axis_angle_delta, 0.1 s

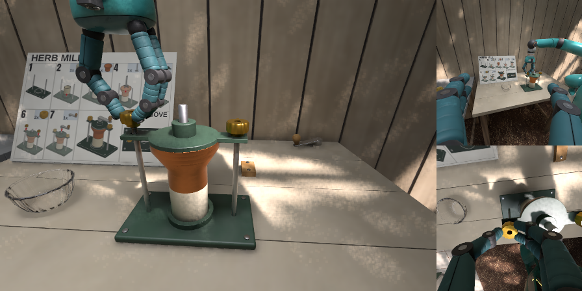R 467 -49 183, -2 1 -100, -55 -83 0, 17, tips 0 -19 145, 12 15 146, -12 16 147. L 247 440 376, 68 -72 -11, -73 -69 0, 126, tips 0 75 145, 12 -74 147, -12 -74 147. Base. Head -26 23. Camera 191 -41 235, 83 -41 -39, -44 -90 0

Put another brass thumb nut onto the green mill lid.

right position: 0.0 0.0 -0.3; gripper: 0.2; thumb: 0.0 2.3 -1.0; index: 0.0 -1.6 -0.7; middle: 0.0 -2.1 -1.0
left position: 0.0 0.0 0.0
base: 0.0 0.0 0.0
head: 0.1 0.0
